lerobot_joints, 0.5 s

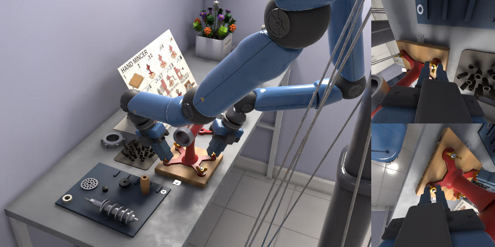R joints -29 -26 112 -6 -65 -99, 328 -101 54, 37 10 -92, 71 61 35, 17. L joints -22 32 42 17 -97 101, 462 -10 54, -44 -12 -89, 89 -20 -42, 20. Torso joints 845. Base. Camera -40 945 901, 34 -76 -55, -91 -42 1
{"right_j1.pos": -28.8, "right_j2.pos": -25.7, "right_j3.pos": 112.5, "right_j4.pos": -5.6, "right_j5.pos": -65.1, "right_j6.pos": -98.9, "right_grip.pos": 18, "left_j1.pos": -22.4, "left_j2.pos": 32.4, "left_j3.pos": 42.1, "left_j4.pos": 16.5, "left_j5.pos": -96.5, "left_j6.pos": 101.3, "left_grip.pos": 21, "t1.pos": 844.6, "forward.pos": 0.0, "left.pos": 0.0, "turn_left.pos": 0.0}

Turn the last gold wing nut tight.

{"right_j1.pos": -28.6, "right_j2.pos": -25.8, "right_j3.pos": 112.4, "right_j4.pos": -5.8, "right_j5.pos": -65.1, "right_j6.pos": -39.5, "right_grip.pos": 18, "left_j1.pos": -22.4, "left_j2.pos": 32.8, "left_j3.pos": 41.2, "left_j4.pos": 16.4, "left_j5.pos": -96.1, "left_j6.pos": 43.9, "left_grip.pos": 21, "t1.pos": 844.4, "forward.pos": 0.0, "left.pos": 0.0, "turn_left.pos": 0.0}
